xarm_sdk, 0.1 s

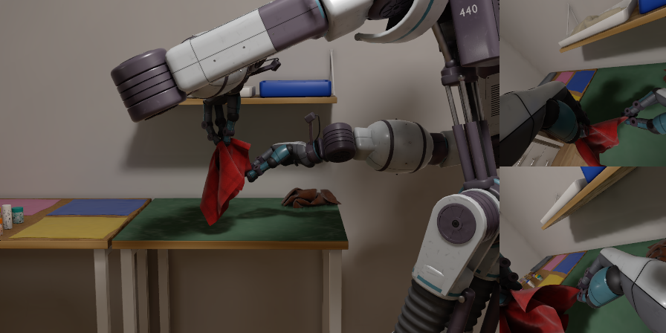R 574 6 907, 44 77 -47, 87 -49 0, 0, tips 20 50 153, 30 63 155, 7 59 153. L 569 115 1011, 0 0 -100, -100 0 0, 0, tips 21 -46 154, 31 -63 155, 6 -62 154. Base. Camera -784 1398 1202, 69 -71 -14, -72 -70 -1
right.set_servo_cartesian([573.9, 5.6, 906.8, 179.7, -62.1, 60.6])
right.set_gripper_position(0)
right.move_thumb(20.1, 50.1, 153.4)
right.move_index(30.1, 63.3, 155.1)
right.move_middle(6.5, 59.0, 153.4)
left.set_servo_cartesian([569.3, 114.9, 1011.3, -179.9, -0.1, -89.8])
left.set_gripper_position(0)
left.move_thumb(20.5, -46.4, 153.8)
left.move_index(30.9, -63.2, 155.2)
left.move_middle(5.9, -62.0, 154.2)
base.move(0.0, 0.0, 0.0)

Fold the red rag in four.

right.set_servo_cartesian([573.8, 5.6, 906.8, 179.7, -62.1, 60.7])
right.set_gripper_position(2)
right.move_thumb(23.7, 69.3, 146.3)
right.move_index(29.3, 47.9, 149.3)
right.move_middle(6.7, 55.3, 151.4)
left.set_servo_cartesian([569.4, 117.7, 1014.3, -179.9, -0.1, -89.8])
left.move_thumb(21.5, -43.4, 152.8)
left.move_index(29.9, -73.3, 155.2)
left.move_middle(5.9, -74.0, 154.2)
base.move(0.0, 0.1, 0.0)
